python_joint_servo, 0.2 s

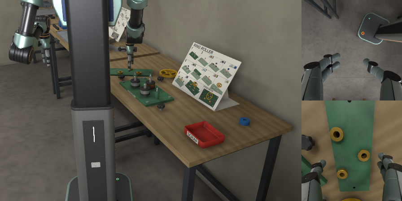R joints 24 -1 60 -1 -84 9, 540 -231 916, 0 0 -100, 99 -14 0, 126, tips 0 -73 145, 12 72 147, -12 72 147. L joints -23 16 134 15 -109 31, 284 272 1041, 0 0 -100, -95 -33 0, 55, tips 0 37 145, 12 -35 147, -12 -36 147. Torso joints 945. Base. Camera -1534 -87 1687, 89 -13 -45, -13 -99 3
right.servo_j([0.419, -0.015, 1.050, -0.018, -1.471, 0.149])
right.gripper.move(0.126)
right.move_thumb(0.000, -0.073, 0.145)
right.move_index(0.012, 0.072, 0.147)
right.move_middle(-0.012, 0.072, 0.147)
left.servo_j([-0.396, 0.276, 2.330, 0.269, -1.905, 0.533])
left.gripper.move(0.055)
left.move_thumb(0.000, 0.037, 0.145)
left.move_index(0.012, -0.035, 0.147)
left.move_middle(-0.012, -0.036, 0.147)
torso.move(0.945)
base.move(0.000, 0.000, 0.000)

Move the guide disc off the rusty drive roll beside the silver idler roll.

right.servo_j([0.328, -0.002, 1.281, -0.006, -1.612, 0.106])
right.gripper.move(0.105)
right.move_thumb(0.000, -0.061, 0.145)
right.move_index(0.012, 0.061, 0.147)
right.move_middle(-0.012, 0.062, 0.147)
left.servo_j([-0.399, 0.276, 2.334, 0.269, -1.904, 0.534])
left.gripper.move(0.056)
left.move_thumb(0.000, 0.038, 0.145)
left.move_index(0.012, -0.036, 0.147)
